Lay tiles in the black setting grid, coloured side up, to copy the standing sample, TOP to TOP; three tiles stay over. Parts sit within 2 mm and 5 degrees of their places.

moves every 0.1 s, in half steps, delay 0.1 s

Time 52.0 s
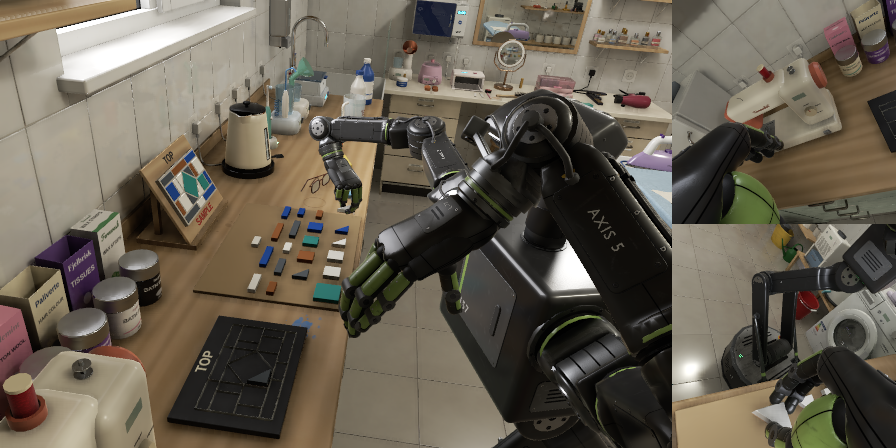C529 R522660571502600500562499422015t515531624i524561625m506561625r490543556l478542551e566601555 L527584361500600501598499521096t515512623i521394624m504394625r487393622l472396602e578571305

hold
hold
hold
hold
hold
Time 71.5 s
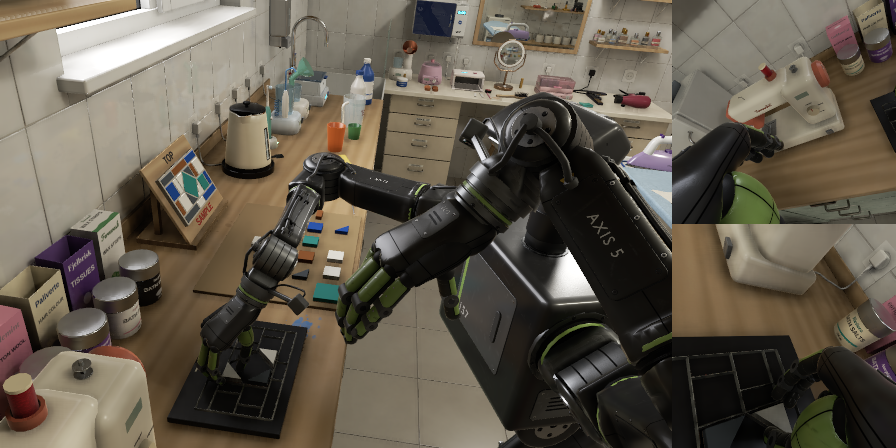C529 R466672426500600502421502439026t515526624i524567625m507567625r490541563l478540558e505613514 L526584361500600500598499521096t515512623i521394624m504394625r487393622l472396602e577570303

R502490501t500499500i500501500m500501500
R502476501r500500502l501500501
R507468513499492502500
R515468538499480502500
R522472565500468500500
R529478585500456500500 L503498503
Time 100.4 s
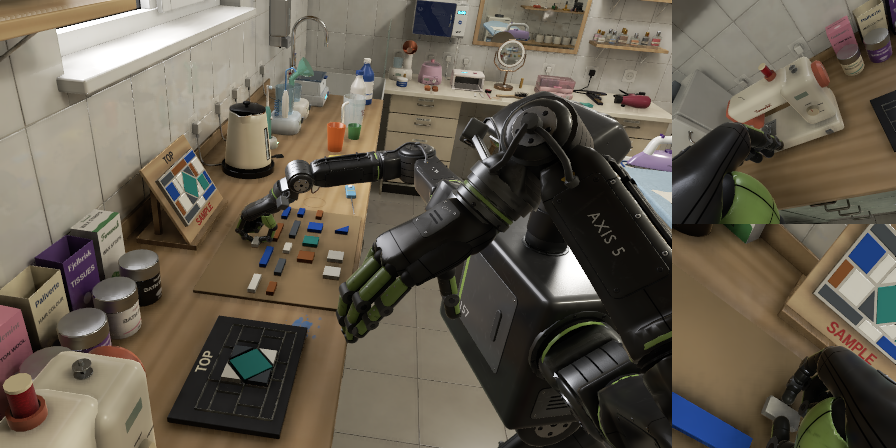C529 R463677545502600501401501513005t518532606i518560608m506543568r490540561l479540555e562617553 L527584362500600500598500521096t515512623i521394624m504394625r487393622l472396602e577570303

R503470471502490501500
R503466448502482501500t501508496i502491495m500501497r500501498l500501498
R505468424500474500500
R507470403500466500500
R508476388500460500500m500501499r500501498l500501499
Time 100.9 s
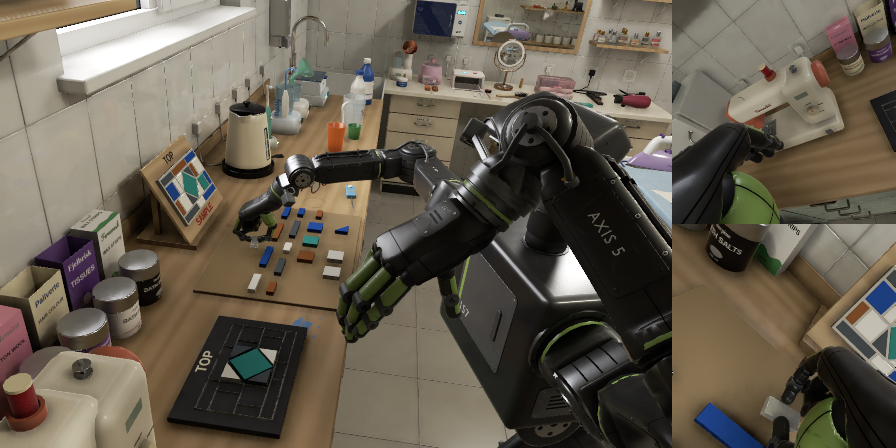C529 R464670532501600501400501497005t518532607i519560608m506544564r490541558l478541552e561617553 L527584362500600500598500521096t515512623i521394624m504394625r487393622l472396602e577570303

R508480380498458499500
R507484377498456499500
R507488377498456499500r500501499l500500499
R509492375498456499500
R509492375500456500500e436470474
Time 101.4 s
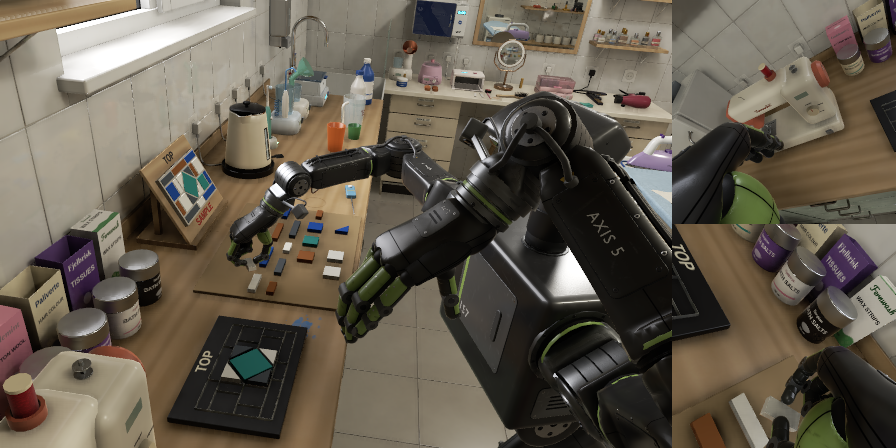C529 R465666499501600501410502457006t518532607i519560608m506545563r490542556l478542551e551613550 L526584362500600500598500521096t515512623i521394624m504394625r487393622l472396602e577570303

R509494378500456500500e432466470
R507494377497456500500e426464461
R509500378498456499500
R509498378498456499500
R509502378498458499500
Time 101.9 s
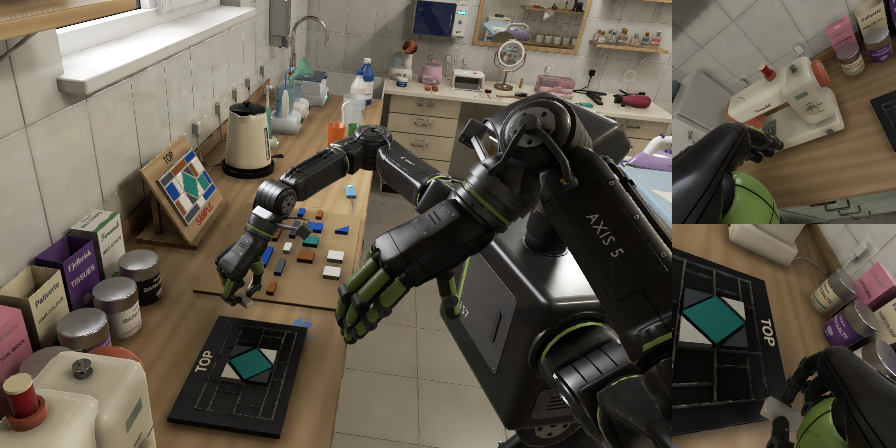C529 R466666465502600502436502423006t518532607i519560608m506545563r490543556l478542551e531604541 L526584361500600500598499521096t515512623i521394624m504394625r487393622l472396602e577570303

R507504377499458502500
R508506380499458502500e425494421
R507508387498458499500e434500420
R507510400498464499500e444508423
R507512415499470502500e456516433
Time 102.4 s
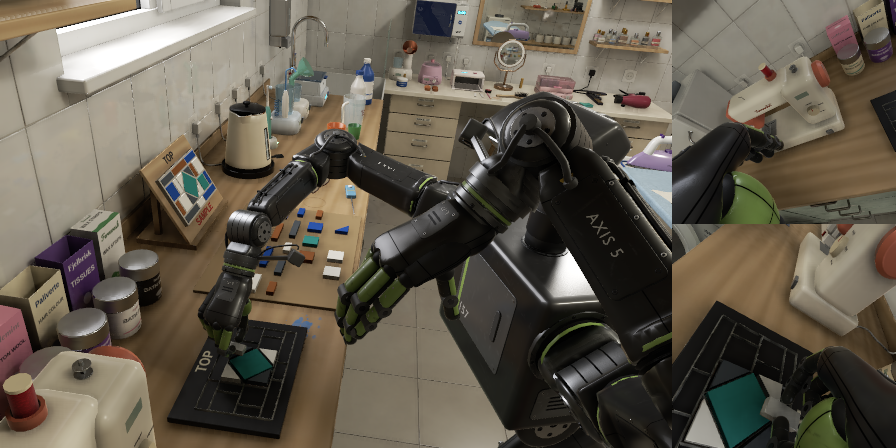C529 R467668432502600502472503404006t518532607i519560608m506545563r490543556l478542551e510602520 L526584361500600500598499521096t515512623i521394624m504394625r487393622l472396602e577570303

R506514438499478502500e467516445
R505516463500486500500
R502512481499492502500
R502506494
hold
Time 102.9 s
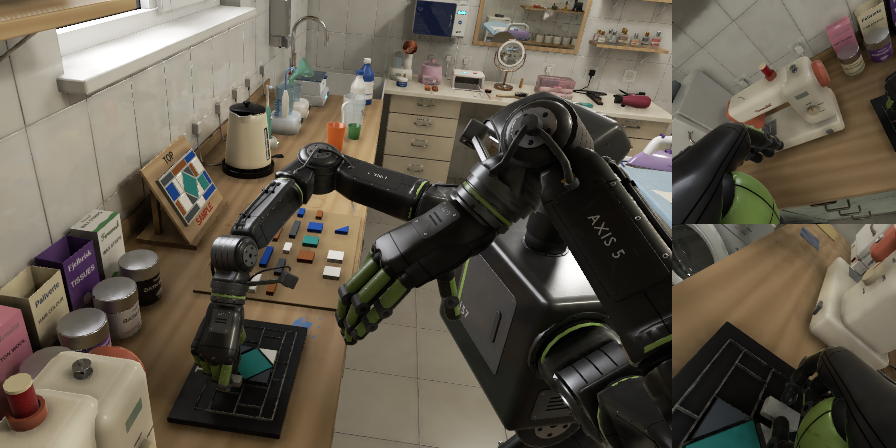C529 R468672419502600502487502401006t518532607i519560608m506545563r490543556l478542551e502606507 L526584361500600500598500521096t515512623i521394624m504394625r487393622l472396602e577570303

hold
hold
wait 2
R502498504
hold
hold
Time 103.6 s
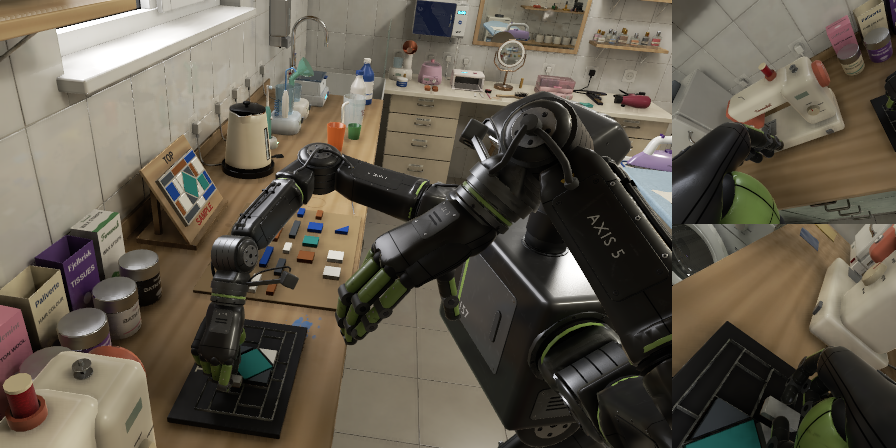C529 R468672419502600502487502401006t518532607i519560608m506545563r490543556l478542551e502606508 L526584361500600500598499521096t515512623i521394624m504394625r487393622l472396602e577570303

hold
R502506501501502498500
R502514501
R502514501501502498500
R502510501
hold
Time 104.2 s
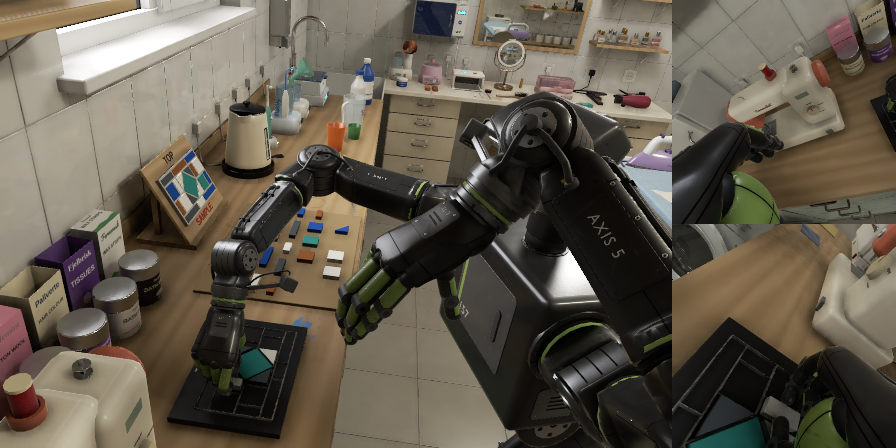C529 R468675419503600503486503401006t518532607i519560608m506545563r490543556l478542551e502607507 L526584361500600500598499521096t515512623i521394624m504394625r487393622l472396602e577570303

hold
Rt500507497i500493497
Rt500502499i500498499
Rt500499500i500501500
Rt500496500i500503499
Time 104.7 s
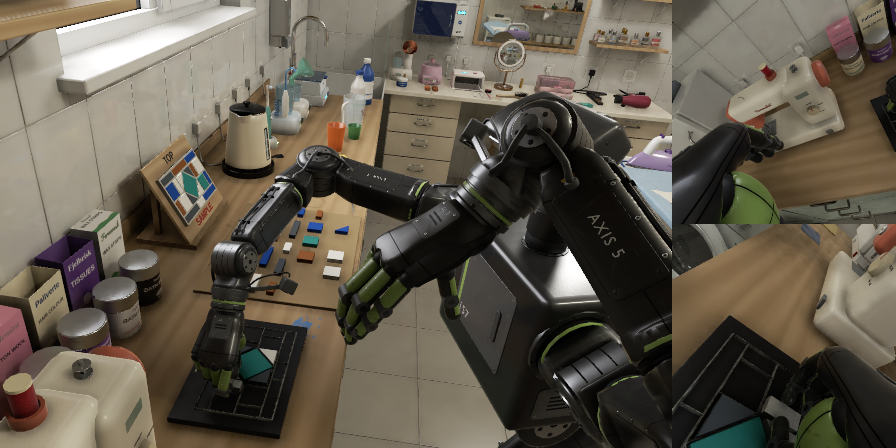C529 R468675419503600503486503401006t518532607i518560608m506545563r490543556l478542551e502607507 L526584361500600500598499521096t515512623i521394624m504394625r487393622l472396602e577570303

Ri500503500
hold
hold
hold
R502488501t500498500i500502500
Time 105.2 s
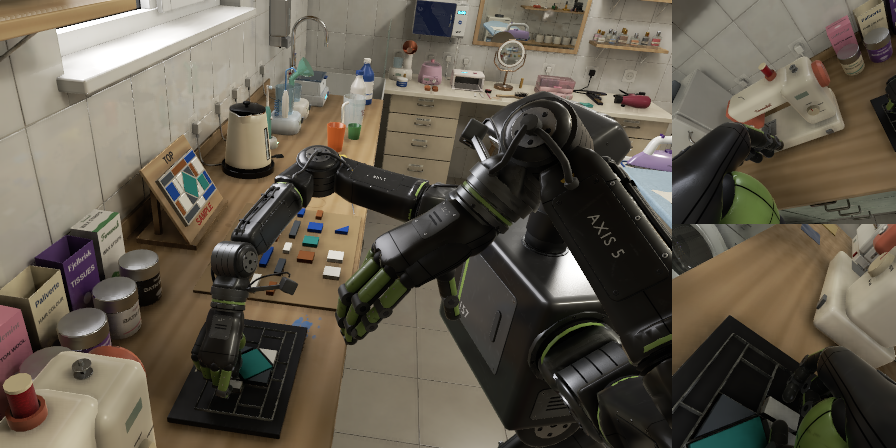C529 R468675419503600503486503401011t518528607i519563608m506545563r490543556l478542551e502607507 L526584361500600500598499521096t515512623i521394624m504394625r487393622l472396602e577570303

R501478506500502500500
R502472530500512500500t499500500m500499504r500500503l501499503
R505472558500522500500i499501500m500500506r500499503e531474554
R505476586499534502500m500500506r500498507l501498506e546472571
R505484605499542502500t500501500m500500506r500499504e561480586
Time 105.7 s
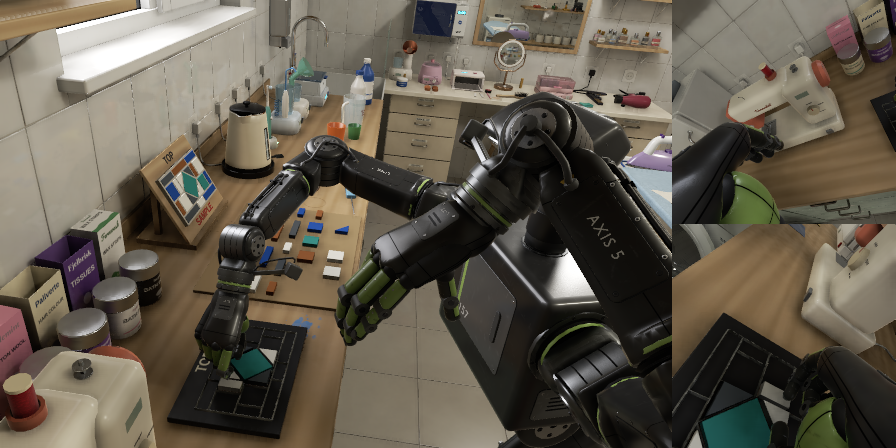C529 R468670428503600502474503404013t517528607i518565608m506545568r490542559l478541553e505603513 L526584361501600501598499521096t515512623i521394624m504394625r487393622l472396602e577570303

R506488616500546500500m500499505l500500503e572494589
R505492617500548500500r500500502l500500502e578502584
R504494619500550500500
R504496619503550500500m500500501r500500502l500500502
R504498619503548500500r500500502l500500501
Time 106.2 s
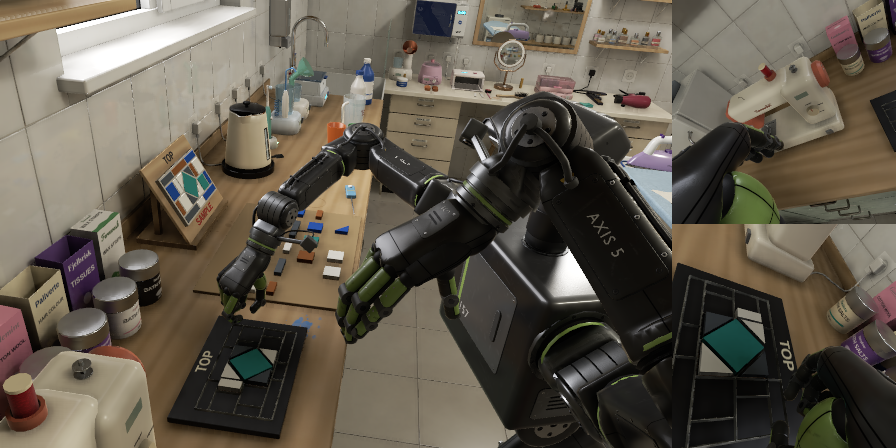C529 R469667461502600500433501426012t517528607i518566608m506544574r490541564l478539558e526602537 L526584361500600500598499521096t515512623i521394624m504394625r487393622l472396602e577570303

R504498619502548501500
R504500619502550501500
R504502619503550500500
R504504619503548500500
R501506619503548500500
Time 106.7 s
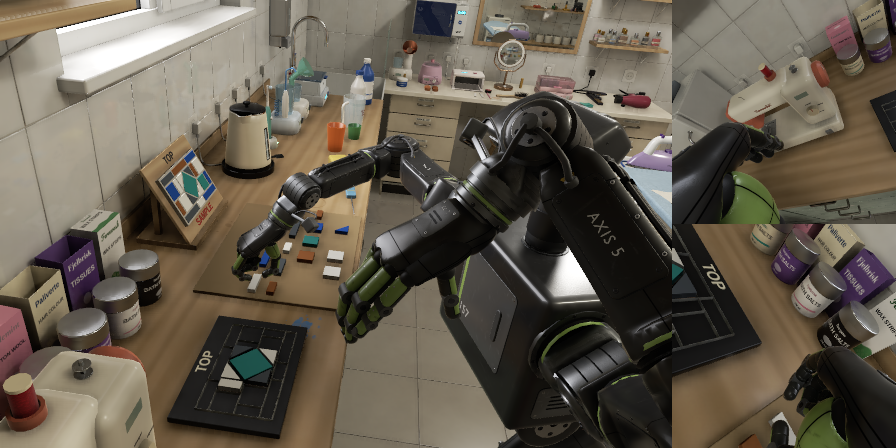C529 R471668494501600500407501465011t517528607i518566608m506544574r490541565l478539559e550612550 L526584362500600500598499521096t515512623i521394624m504394625r487393622l472396602e577570303

R502508615503548500500e555528509
R501510607503544500500e546528507
R502512589503536500500
R502516571503530500500
R501516550502522501500
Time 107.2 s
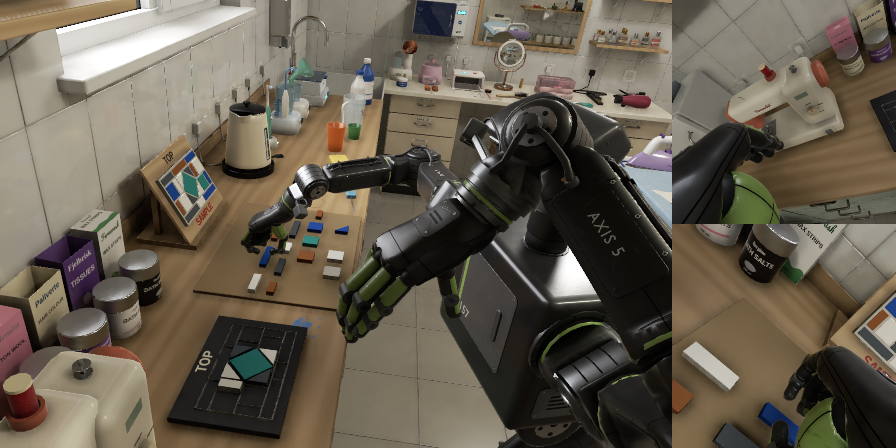C529 R472671523502600501400502504011t517528607i518566608m506544574r490541565l478539559e565620553 L527584362500600500598500521096t515512623i521394624m504394625r487393622l472396602e577570303

R500516528502512501500
R501508511501506498500
hold
R500498497
R500498497
